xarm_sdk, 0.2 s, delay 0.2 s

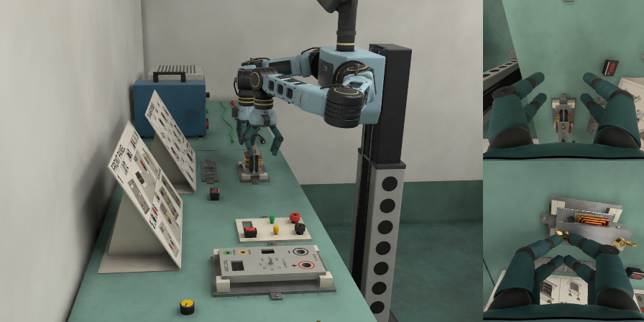R 383 -40 112, 0 -1 -100, -13 99 -1, 8, tips 18 -9 131, 19 15 131, -19 7 127, -19 -7 127. L 363 235 161, 0 0 -100, 100 -1 0, 55, tips 19 36 131, 19 -35 131, -19 -35 131, -19 36 131. Base. Camera 581 1778 635, -9 -95 -31, -100 10 1
right.set_servo_cartesian([383.3, -39.6, 112.1, -179.6, 0.1, -172.6])
right.set_gripper_position(58)
right.move_thumb(17.8, -8.6, 130.6)
right.move_index(18.6, 15.2, 130.6)
right.move_middle(-18.6, 7.0, 127.3)
right.move_ring(-18.6, -6.6, 127.4)
left.set_servo_cartesian([363.0, 235.1, 161.3, 179.8, -0.1, 89.6])
left.set_gripper_position(421)
left.move_thumb(18.6, 36.0, 130.5)
left.move_index(18.6, -35.4, 130.9)
left.move_middle(-18.6, -35.3, 130.7)
left.move_ring(-18.6, 35.8, 131.0)
base.move(0.0, 0.0, 0.0)

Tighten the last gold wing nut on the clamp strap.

right.set_servo_cartesian([383.4, -41.0, 111.7, -179.9, 0.6, -179.8])
right.set_gripper_position(0)
right.move_thumb(18.0, -3.7, 128.7)
right.move_index(18.6, 11.4, 129.4)
right.move_middle(-18.6, 4.2, 125.9)
right.move_ring(-18.6, -3.9, 126.1)
left.set_servo_cartesian([363.1, 235.5, 161.2, 179.8, 0.0, 89.6])
left.set_gripper_position(426)
left.move_thumb(18.6, 36.2, 130.5)
left.move_index(18.6, -35.8, 131.0)
left.move_middle(-18.6, -35.6, 130.7)
left.move_ring(-18.6, 36.4, 131.0)
base.move(0.0, -0.2, 0.0)
